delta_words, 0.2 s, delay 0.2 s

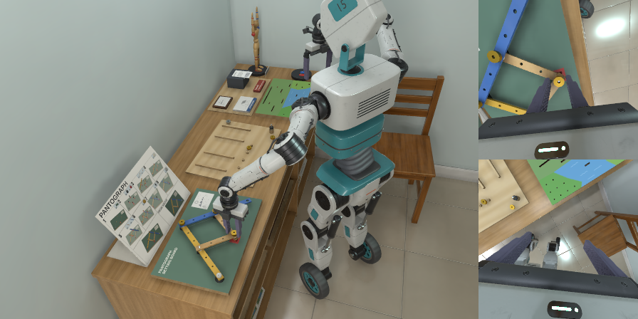R 311 1012 1778, 0 100 0, 85 0 53, 128. L -122 1276 1017, 0 100 0, 90 0 -44, 38. Base. Camera 1344, -5 66 75, 100 8 0

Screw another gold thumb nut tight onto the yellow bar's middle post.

R right 0 L right 3 up 30 away 22 tipaway 0 B500500500
